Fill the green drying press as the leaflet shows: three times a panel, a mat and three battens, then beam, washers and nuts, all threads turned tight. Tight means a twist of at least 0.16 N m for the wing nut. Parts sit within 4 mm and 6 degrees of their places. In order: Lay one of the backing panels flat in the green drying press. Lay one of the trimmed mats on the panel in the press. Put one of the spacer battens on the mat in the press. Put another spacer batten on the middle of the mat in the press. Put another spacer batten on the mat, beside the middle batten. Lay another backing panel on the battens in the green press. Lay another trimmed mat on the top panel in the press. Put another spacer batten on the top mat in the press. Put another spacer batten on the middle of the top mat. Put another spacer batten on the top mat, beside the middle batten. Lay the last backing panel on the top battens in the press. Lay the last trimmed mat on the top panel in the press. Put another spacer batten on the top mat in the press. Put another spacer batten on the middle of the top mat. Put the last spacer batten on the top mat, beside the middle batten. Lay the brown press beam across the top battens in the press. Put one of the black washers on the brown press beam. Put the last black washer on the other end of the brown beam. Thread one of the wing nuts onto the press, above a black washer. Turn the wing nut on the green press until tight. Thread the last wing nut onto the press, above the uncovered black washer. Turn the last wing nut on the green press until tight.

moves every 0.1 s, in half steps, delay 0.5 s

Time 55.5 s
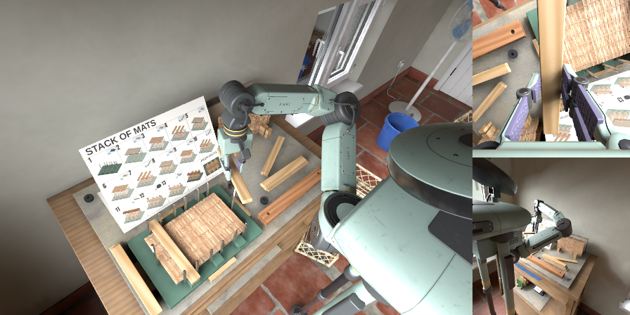C549 R513668380507599491409503460029e587632422

R467544455506486507500e434536493
R483540478503492503500
R493522491
hold
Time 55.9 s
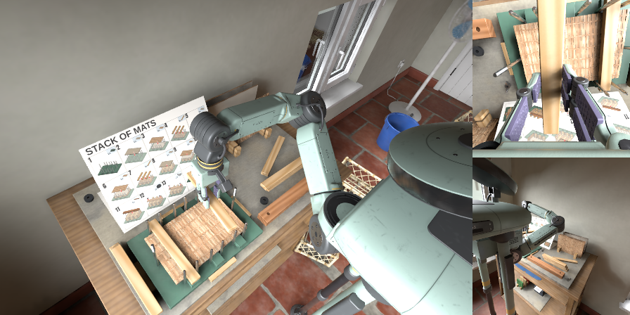C549 R498675360503600497421501439029e563634419

hold
hold
hold
R499514502
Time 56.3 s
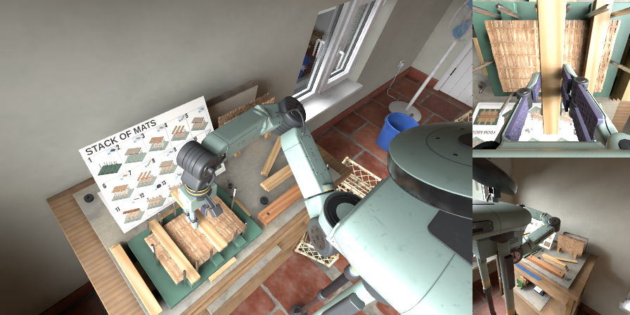C549 R493682353500600500426500433029e553639418

R499528502
R500540500
R500548500
R500562500
R500568500
R500554500
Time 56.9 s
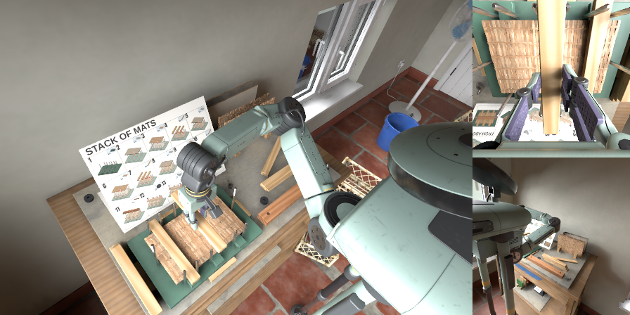C549 R493684353500600500426500433029e553641419

R500534500
R500516500
hold
hold
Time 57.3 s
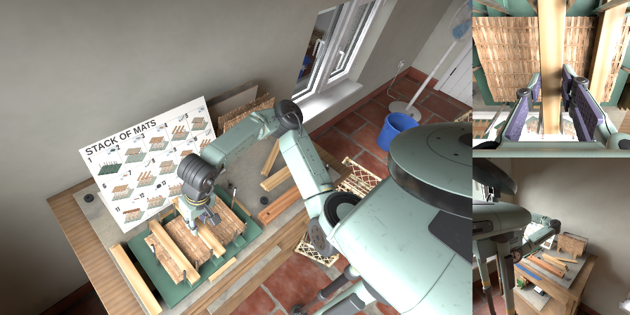C549 R493696353501600500426500433029e552646421

R500500500500500500513
hold
hold
hold
